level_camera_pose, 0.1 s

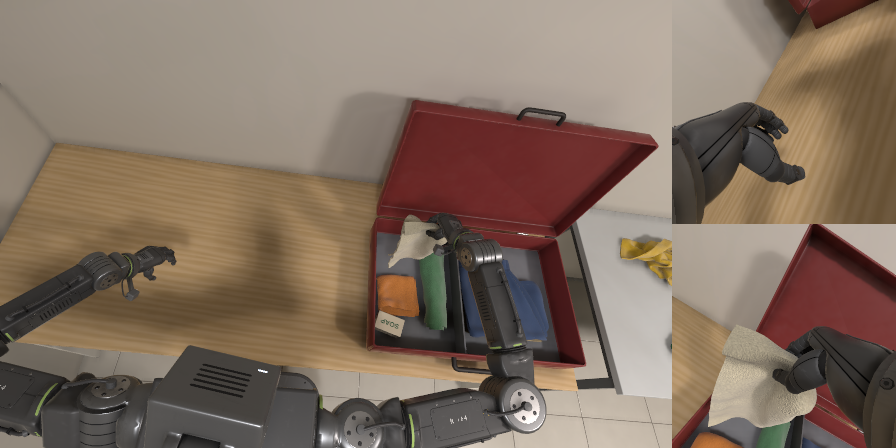R 355 829 412, -23 96 18, 7 -17 98, 2, tips 15 36 102, 18 52 107, 3 49 106, -10 43 103, -23 43 92. L -379 1007 334, 0 100 0, -62 0 -78, 50, tips 12 -8 105, 18 -70 105, 3 -70 105, -11 -71 102, -23 -73 92. Base. Camera 1965, 11 89 45, 99 -12 0
R589707353477596518507483598002t500500500i500500500m500500500r500500500l500500500 L405752333500600500438500422050t500500500i500500500m500500500r500500500l500500500 B500500500

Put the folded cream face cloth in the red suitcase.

R589711353477596515507486599000t502525486i498477490m501489495r500499500l500501500 Ll500501500
